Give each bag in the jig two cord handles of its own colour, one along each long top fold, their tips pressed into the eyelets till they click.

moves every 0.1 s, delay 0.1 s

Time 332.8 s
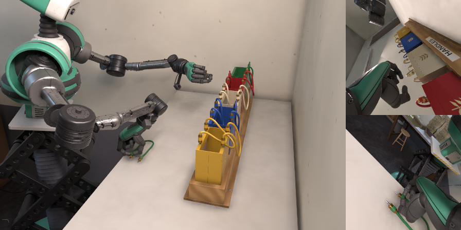C525 R461657505507600500401507509000t517536606i519556608m506545563r490543556l478542552e433596442 L539608571596507472528505596010t517471606i517435608m507457574r490460566l478461559e427616647

R503459502509504495500
R507453504513506492500
R512451507515507491500
R517451510515507491500
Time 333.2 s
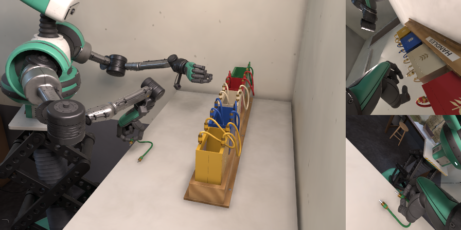C525 R463639507517598513402514517000t518536606i519556608m506545563r490543556l478542551e428589436 L539608571596507471528505596010t517471606i517435608m507457574r490460566l478461559e427616647

R522454514515507491500
R526457517516508490500
R529461518516508490500e502492500
R531463519516507490500e506494503
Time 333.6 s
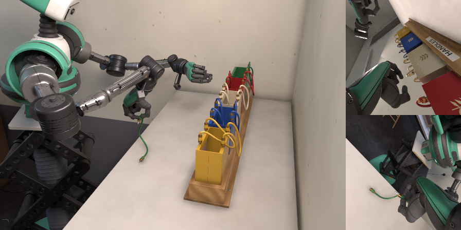C525 R474620514532589532408522531000t518536606i519556608m506545563r490543556l478542551e427585436 L539608571596507472528505596010t517471606i517435608m507457574r490460566l478461559e427616647

R533465521516507490500e509497505
R534466523516507490500
R534467523515507490500
R534467523516507489500
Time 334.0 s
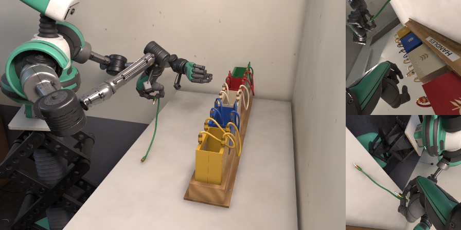C525 R488605523547575547415525546000t518536606i519556608m506545563r490543556l478542551e432585439 L539608571596507472528505596010t517471606i517435608m507457574r490460566l478461559e427616647

R534467523516508489500
R534467523516508490500
R533466523516508490500 L499500499
R532465522516507489500e512500510 L492501492500497501500
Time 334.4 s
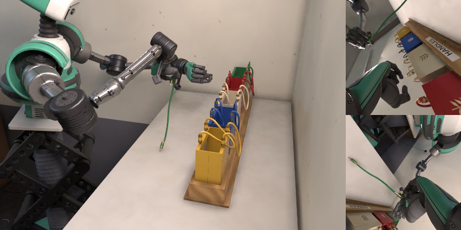C525 R503590533562556555424524561000t518536606i519556608m506545563r490543556l478542551e438586443 L539608571596507472528505596010t517471606i517435608m507457574r490460566l478461559e427616647

R530465520515507489500 L485502486501494501500
R520473515511505492500 L484500486501494500500
R511483509507504495500 L487501490501495500500
R508488505505503497500 L489501492501496501500e502483510
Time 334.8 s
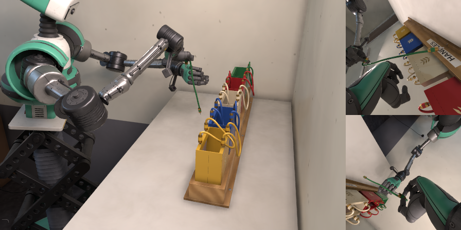C525 R514576540572537558432521571000t518536606i519556608m506545563r490543556l478542551e442586447 L534609567597508479521504598010t517471606i517435608m507457574r490460566l478461559e427608653

R507489504504502497500 L488500490500498501500e499499502
R506489505504502497500 L488500488499498501500e495519493
R506489505504502497500 L489500490500497500500
R507488505505502497500 L490501492501496500500
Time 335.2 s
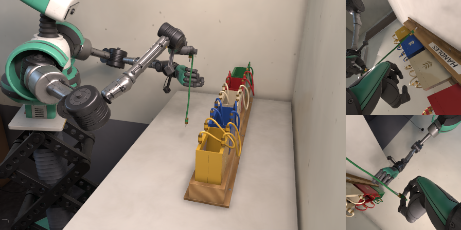C525 R517572542576531558436519574000t518536606i519556608m506545563r490543556l478542551e443586448 L530609562598509483517504598010t517471606i517435608m507457574r490460566l478461559e425613651

R507484506505502496500t502513494i503486491 L484501486501494500500
R508480506507503495500 L474501478501490500500
R506479505507503495500 L467502474502487501500
R503483502506503496500 L464501472502485501500
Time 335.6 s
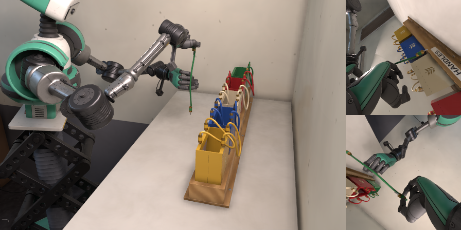C525 R520564545579521557440516578000t518536606i519556608m506545563r490543556l478542551e445587450 L521610556599510493507503600010t517471606i517435608m507457574r490460566l478461559e418633637

R501488501 L471501473502486500500
L484501477501488500500e489518459
Re499497498 L497501484501491500500e501504476
L506501493501494500500e507497489
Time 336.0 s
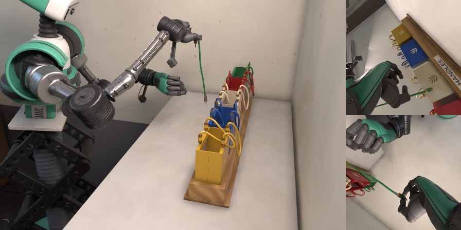C525 R521560545581517556441514580000t518536606i519556608m506545563r490543556l478542551e445586450 L512611546599511511488501599010t517471606i517435608m507457574r490460566l478461559e413642619

L508500498501497500500e507496496
Le504498500
hold
R499499500
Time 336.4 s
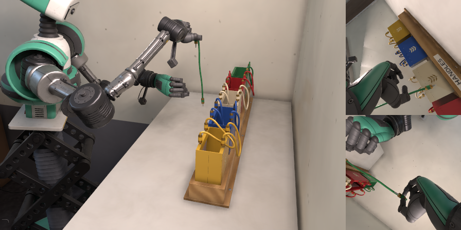C525 R521560545581517556441514580000t518536606i519556608m506545563r490543556l478542551e445586450 L514611545598511516484500599010t517471606i517435608m507457574r490460566l478461559e414641618

hold
hold
hold
hold
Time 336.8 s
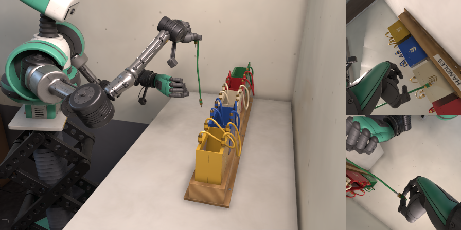C525 R521560545581517556441514580000t518536606i519556608m506545563r490543556l478542551e445586450 L514611545598511516484500599010t517471606i517435608m507457574r490460566l478461559e415641618

hold
hold
hold
hold
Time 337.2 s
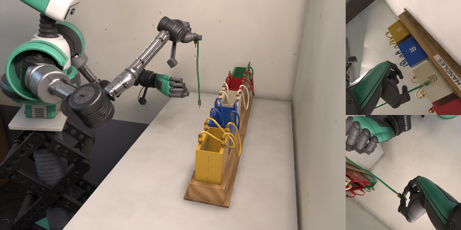C525 R521560545581517556441514580000t518536606i519556608m506545563r490543556l478542551e445586450 L514611545598511516484500599010t517471606i517435608m507457574r490460566l478461559e415641618

hold
hold
hold
hold
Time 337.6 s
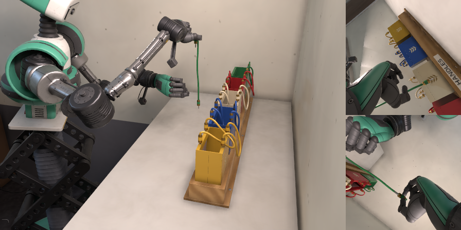C525 R521560545581517556441514580000t518536606i519556608m506545563r490543556l478542551e445586450 L514611545598511516484500599010t517471606i517435608m507457574r490460566l478461559e415641618

hold
hold
hold
hold
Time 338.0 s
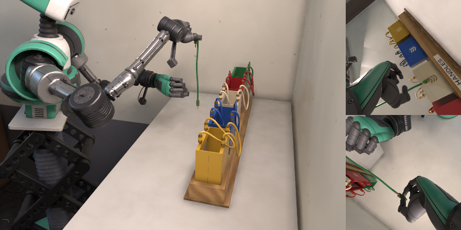C525 R521560545581517556441514580000t518536606i519556608m506545563r490543556l478542551e445586450 L514611545598511516484500599010t517471606i517435608m507457574r490460566l478461559e415641618

hold
hold
hold
hold
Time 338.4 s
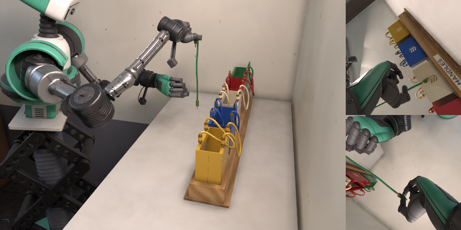C525 R521560545581517556441514580000t518536606i519556608m506545563r490543556l478542551e445586450 L514611545598511516484500599010t517471606i517435608m507457574r490460566l478461559e415641618

hold
hold
Rt502512495i503486490 L504507502500500498500e500499507
L509515505499500497500e500498512
L512519506499500496500e498500510
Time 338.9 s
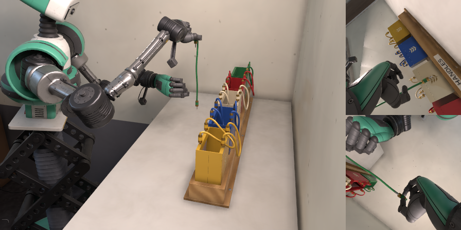C525 R521560545581517556441514580000t518536606i519556608m506545563r490543556l478542551e445586450 L515613546598509516484500599010t517471606i517435608m507457574r490460566l478461559e414640621

L512518505499500496500
L512518505500500496500
L513516504500500497500
L513513504
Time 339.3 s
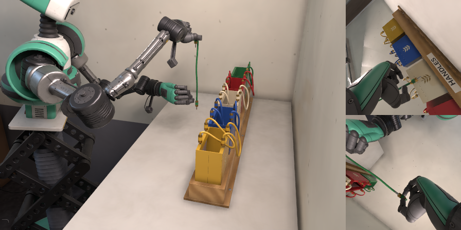C525 R521560545581517556441514580000t518536606i519556608m506545563r490543556l478542551e445586450 L521620548599504516484502599010t517471606i517435608m507457574r490460566l478461559e413641621

L512509503
L509506502
L506504501
L503501501
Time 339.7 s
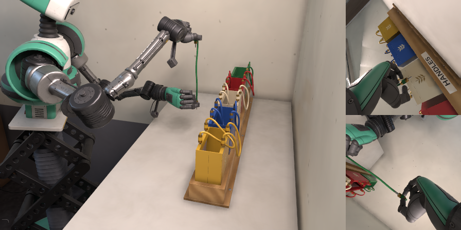C525 R521560545581517556441514580000t518536606i519556608m506545563r490543556l478542551e445586450 L525624549599503516484502599010t517471606i517435608m507457574r490460566l478461559e414641621

hold
hold
hold
hold
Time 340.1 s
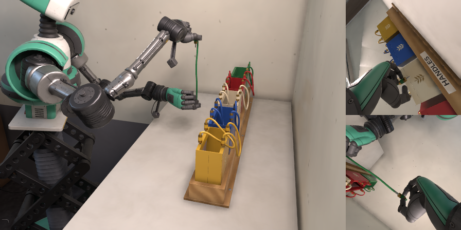C525 R521560545581517556441514580000t518536606i519556608m506545563r490543556l478542551e445586450 L526624549599504516484502599010t517471606i517435608m507457574r490460566l478461559e414641621

L498500499
L497500498
L497499498
L497499498
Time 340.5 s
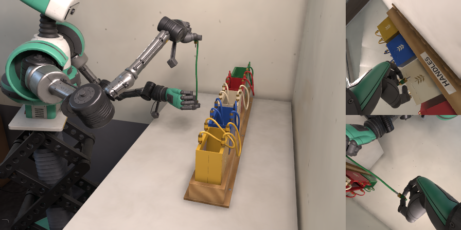C525 R521560545581517556441514580000t518536606i519556608m506545563r490543556l478542551e445586450 L525624549599503516484502599010t517471606i517435608m507457574r490460566l478461559e414641621

L498500499
hold
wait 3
Lt500495500i501505500
hold
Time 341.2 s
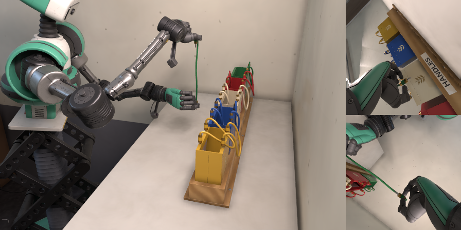C525 R521560545581517556441514580000t518536606i519556608m506545563r490543556l478542551e445586450 L524624549599504516484502599009t517470606i518436608m507457574r490460566l478461559e413641620

Li501505500
Li500505500
Lt500499500i500505500
Li500502500
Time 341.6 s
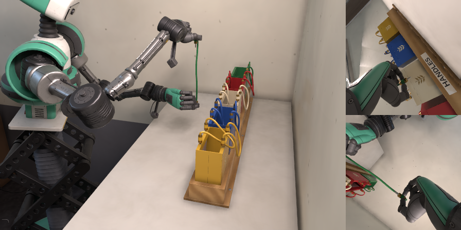C525 R521560545581517556441514580000t518536606i519556608m506545563r490543556l478542551e445586450 L525624549599504516484502599002t517467606i518442608m507457574r490460566l478461559e413641621

Lt501497498i501504498m500500499r500500499l500500499
Lt501492495i502508494m500500497r500500497l500500497
Lt501488493i502512492l501500497
Lm500500497r500500497
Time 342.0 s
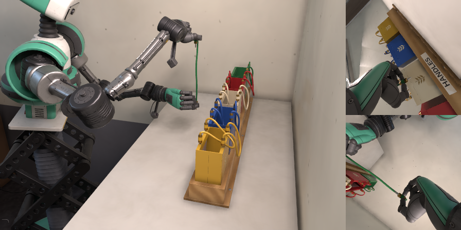C525 R521560545581517556441514580000t518536606i519556608m506545563r490543556l478542551e445586450 L525624549599504516484502599000t518465604i519444607m507457571r490460563l479461557e413641621

Lt501488495i502512494m500500497r500500497l501499498
Lm500500497l501499498
Lm500500497r500500497l500500498
Ri504485489 Lm500500497r500499497l500500498
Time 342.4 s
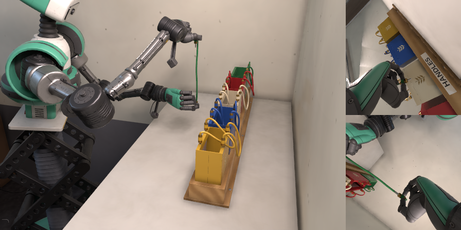C525 R521560545581517556441514580000t518536606i519556608m506545563r490543556l478542551e445586450 L525624549599504516484502599000t517464605i521444607m507457568r490460560l479460555e413641621

hold
Lt503488494i500512492m500500497r500499498l500499498 B502504501
B509514506
B518528511
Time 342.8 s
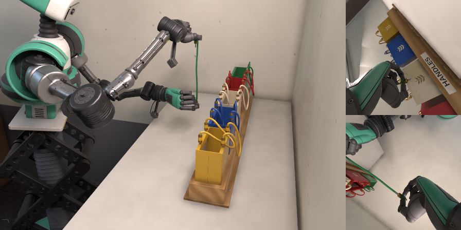C525 R521560547581517557441514580000t518536606i519556608m506545563r490543556l478542551e447586453 L525624550599503516484501599000t517464605i520444607m507457564r490459558l478459552e414641623

Lm500499499r500499499l500499499 B523537515
B523538515
B519530512
Lt503488494m500499499r499499499l500500499 B510515506
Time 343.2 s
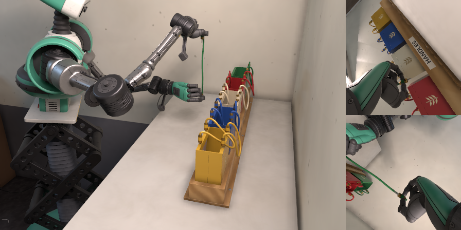C525 R530561573578518560438515577000t518536606i519556608m506545563r490543556l478542551e458586472 L533625576598504520480503598000t517464605i520444607m507456563r490458557l478458552e418641641

hold
hold
B501501500
hold
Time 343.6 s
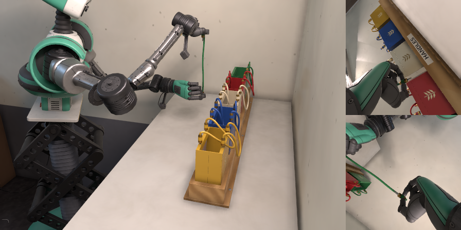C525 R529560569578517560438514577000t518536606i519556608m506545563r490543556l478542551e458586472 L532624573598503520480501598000t518464605i520444607m507455563r490458556l478458551e418641641

hold
hold
hold
R498498496
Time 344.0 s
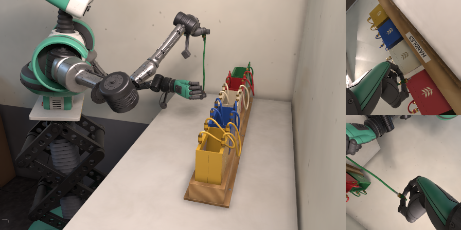C525 R530560573578517560437514577000t518536606i519556608m506545563r490543556l478542551e459586473 L533624576598504521479502598000t518464605i520444607m507455563r490458556l478458551e419641642

hold
hold
R504496502500503500500 L504492506
R508491501501506499500 L507482511500499500500
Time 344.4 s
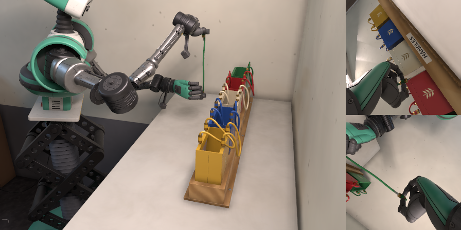C525 R530560572579517559439514578000t518536606i519556608m506545563r490543556l478542551e459585473 L534624576598504521479502598000t518464605i520444607m507455563r490458556l478458551e419641643

R514488503502509499500 L513474519
R519489508502511499500 L519472526499498500500
R523492514502512499500 L523474532
R526496518503513498500 L525478534499498500500
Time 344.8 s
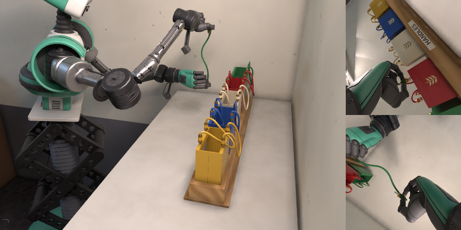C525 R538555575587515548451513586000t518536606i519556608m506545563r490543556l478542551e462582477 L541613586597504523477503597000t518464605i520444607m507455563r490458556l478458551e426634650

R527500521503513498500 L526482536500498499500
R527503523503513498500e513491520 L526485537500498499500
R527506525502513499500 L526488538499498500500
R527508527502513499500t501511496 L527490538499498500500
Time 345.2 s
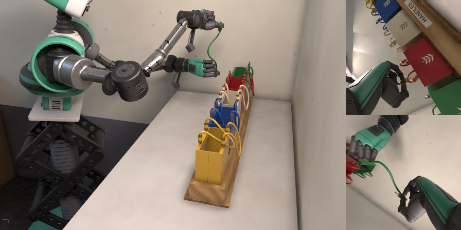C525 R550556584594512531467510594000t518536606i519556608m506545563r490543556l478542551e468579486 L551606602597503526474504597000t518464605i520444607m507455563r490458556l478458551e431625658

R527510529503513498500 L527492538
R527511531503513498500 L527494538500498500500
R528513533503513498500 L527496538499498500500
R527515535503513498500 L527497538499498500500
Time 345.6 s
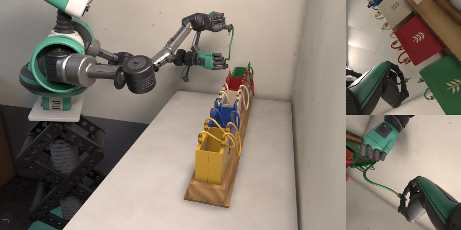C525 R562561596599510514485507599000t518535607i519556608m506545563r490543556l478542551e473580501 L563604618596503528472505596000t518464605i520444607m507455563r490458556l478458551e435615665

R527517536502513498500 L527499538
R526517535502513498500 L526501537500498499500
R521516530502511498500 L521502531
R515514524502508499500 L515503522499499500500
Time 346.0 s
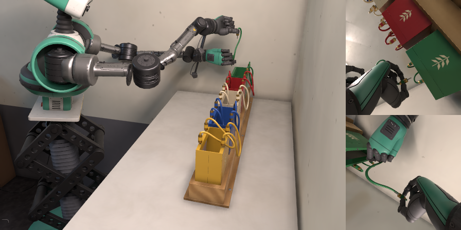C525 R572568610600508497503504600000t518535607i519556608m506545563r490543556l478542551e476584523 L573604633595502530470505595000t518464605i520444607m507455563r490458556l478458551e440603667

R510509515502505499500 L510501514
R506507509501503499500 L506502508t501487494i501513493r500499500
R502505504
L500501501
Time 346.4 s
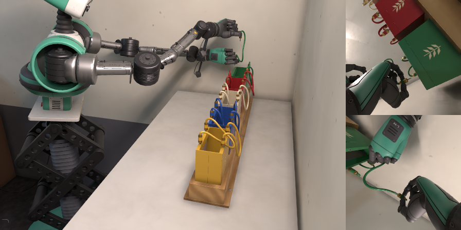C525 R575571614599507492508503600000t518535607i519556608m506545563r490543556l478542551e475585531 L576605638595503531469506595000t517464605i521444608m507455563r490457556l478458551e442598667

hold
Li500514491
hold
hold
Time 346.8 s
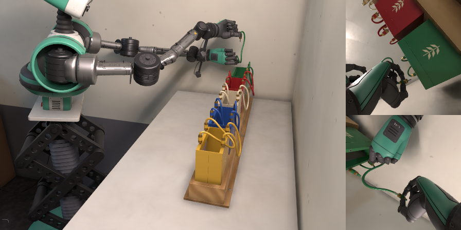C525 R575572614599507492508503600000t518535607i519556608m506545563r490543556l478542551e475585531 L576605638595503531469506595000t516464605i520444608m507455563r490457556l478458551e442598667

R500499500
hold
L499499499
hold
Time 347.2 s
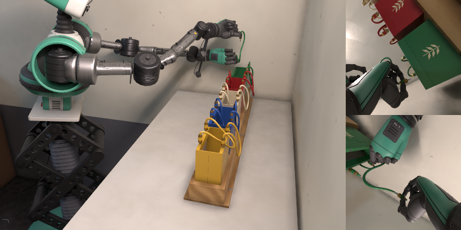C525 R575571614599507492508503600000t518535607i519556608m506545563r490543556l478542551e475585531 L576605638595503531469506595000t516464605i519444608m507455563r490457556l478458551e442599667

hold
hold
hold
hold
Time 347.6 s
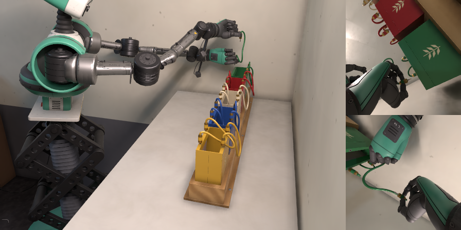C525 R575571614599507492508503600000t518535607i519556608m506545563r490543556l478542551e475585531 L576605638595503531469506595000t516464605i519444608m507455563r490457556l478458551e442599667

hold
hold
hold
hold
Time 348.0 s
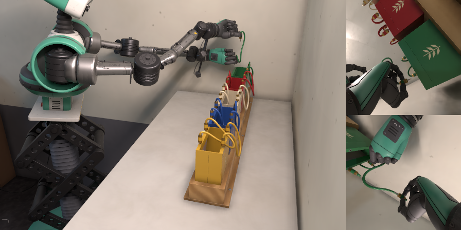C525 R575571614599507492508503600000t518535607i519556608m506545563r490543556l478542551e475585531 L576605638595503531469506595000t516464605i519444608m507455563r490457556l478458551e442599667

hold
hold
L500500500
L500502501498500499500
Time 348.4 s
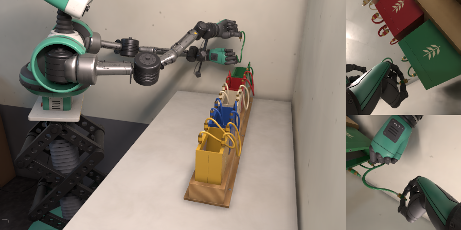C525 R575571614599507492508503600000t518535607i519556608m506545563r490543556l478542551e475585531 L576605638595503531469506595000t516464605i519444608m507455563r490457556l478458551e442599667

L500504502496499499500
L501505502495499499500
L501504502494500498500
L501505503494500498500
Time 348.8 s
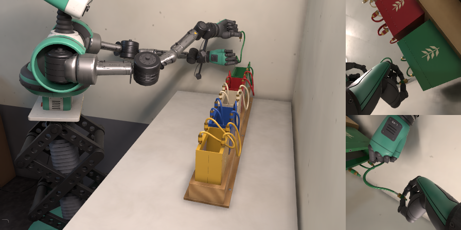C525 R575571614599507492508503600000t518535607i519556608m506545563r490543556l478542551e475585531 L577607639595503531469513594000t516464605i519444608m507455563r490457556l478458551e441602666

L500505503495500499500
L500504502496500499500
L500503501
L500503500
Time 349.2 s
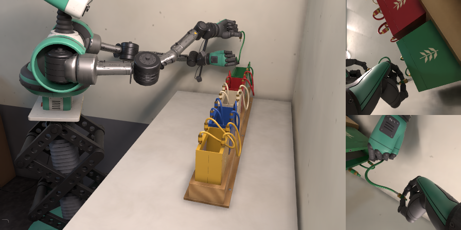C525 R575571614599507492508503600000t518535607i519556608m506545563r490543556l478542551e475585531 L577609640595504531469519593000t516464605i519444608m507455563r490457556l478458551e441604665

L500503500
L500503500
L501503501
L500503501
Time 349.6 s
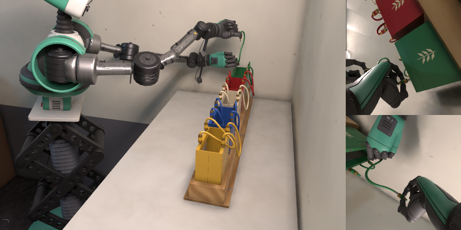C525 R575571614599507492508503600000t518535607i519556608m506545563r490543556l478542551e475585531 L577610640595503531469519593000t516464605i519444608m507455563r490457556l478458551e441604664

L500504500
L500505500
L500505500
L500505501
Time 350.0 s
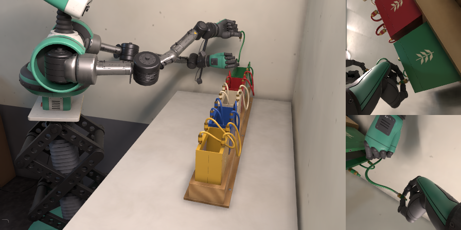C525 R575571614599507492508503600000t518535607i519556608m506545563r490543556l478542551e475585531 L577611640595503531469519593000t516464605i519444608m507455563r490457556l478458551e441605664

L500504501
L500504500
L500504500
hold
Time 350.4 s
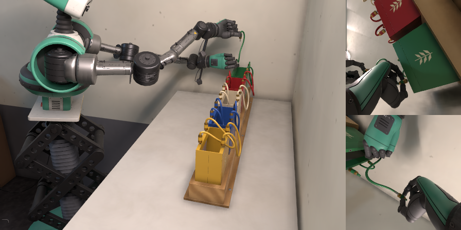C525 R575571614599507492508503600000t518535607i519556608m506545563r490543556l478542551e475585531 L577612640595503531469519593000t515464605i519444608m507455563r490457556l478458551e442605663

Rt501512495
Li502514492
Lt502494497i501507496
Lt500501500i500501500
L494501499i500499500
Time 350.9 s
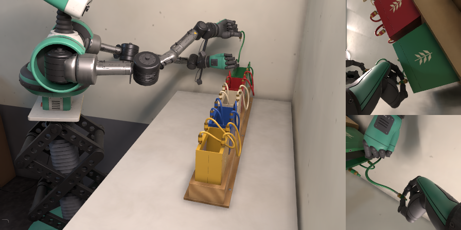C525 R575571614599507492508503600000t518535607i519556608m506545563r490543556l478542551e475585531 L577612640595503531469519593000t515464605i519443609m507455563r490457556l478458551e442605663

L484498497t500502500i500499499
R499505501 L474492498500499500500t500502500i500499499
R497513503 L466483500500497500500t500503500i500497499
R495524505 L464477506500495500500t501505501i499493500m500501505r500500503l500501501
